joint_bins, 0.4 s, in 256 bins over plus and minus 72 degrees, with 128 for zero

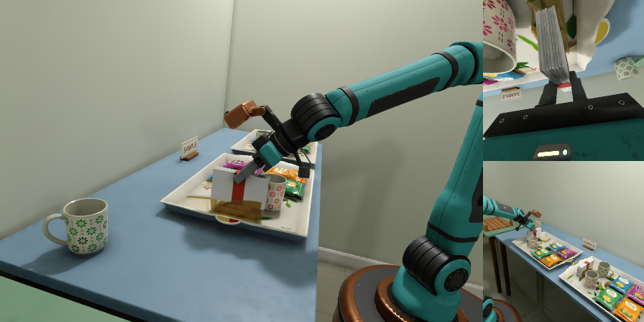R joints -28 -7 120 -36 34 54, 649 236 114, 67 -1 -74, 1 100 0, 25. Camera 506 887 366, 21 -93 -31, -96 -25 11

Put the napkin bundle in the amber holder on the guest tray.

128 129 131 124 125 133 116
